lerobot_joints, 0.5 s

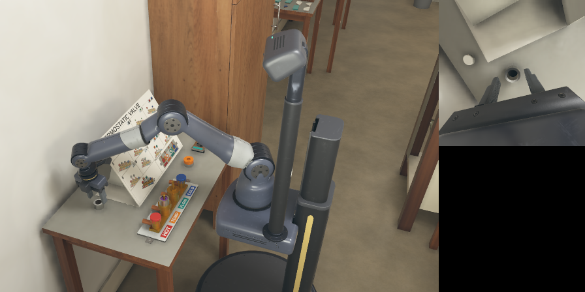R joints -26 60 49 -8 76 126, 605 233 49, -2 -15 -99, -99 13 0, 54. Torso joints 485. Base. Camera -205 1280 1218, 25 -77 -59, -95 -32 3
{"j1.pos": -25.8, "j2.pos": 60.1, "j3.pos": 48.8, "j4.pos": -7.5, "j5.pos": 76.0, "j6.pos": 125.5, "grip.pos": 49, "t1.pos": 484.8, "forward.pos": 0.0, "left.pos": 0.0, "turn_left.pos": 0.0}

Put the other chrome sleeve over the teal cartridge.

{"j1.pos": -25.9, "j2.pos": 61.6, "j3.pos": 49.9, "j4.pos": -7.6, "j5.pos": 73.4, "j6.pos": 126.0, "grip.pos": 49, "t1.pos": 484.9, "forward.pos": -0.2, "left.pos": -0.2, "turn_left.pos": 0.0}
